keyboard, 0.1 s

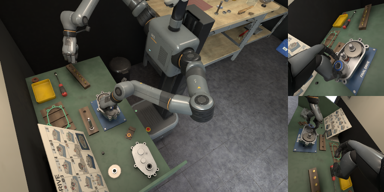R -321 738 730, -1 100 0, -7 0 -100, 7, tips 17 30 108, 25 63 109, 6 44 75, -13 40 66. L -107 857 501, 13 99 4, 99 -13 5, 22, tips 16 -19 123, 26 -71 125, 6 -45 63, -14 -42 57. Base. Camera 1807, 8 82 57, 99 -10 0

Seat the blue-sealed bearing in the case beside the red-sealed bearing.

L> x15
